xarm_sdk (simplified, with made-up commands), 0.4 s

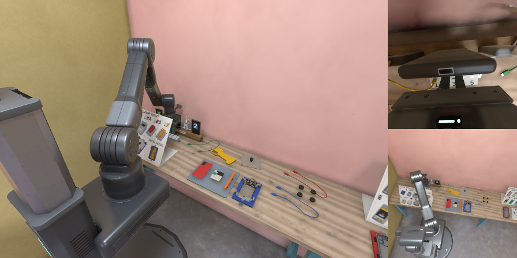R 605 215 37, 9 0 -100, 1 -100 0, 11. Base. Camera -228 -478 711, 72 45 -52, 54 -84 2
arm.set_servo_cartesian([604.6, 215.1, 37.3, -179.9, -4.9, 0.6])
arm.set_gripper_position(86)
base.move(0.0, 0.0, 0.0)

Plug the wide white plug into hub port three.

arm.set_servo_cartesian([594.8, 214.9, 37.0, -179.9, -4.9, 0.6])
arm.set_gripper_position(77)
base.move(-0.1, 0.1, 0.0)
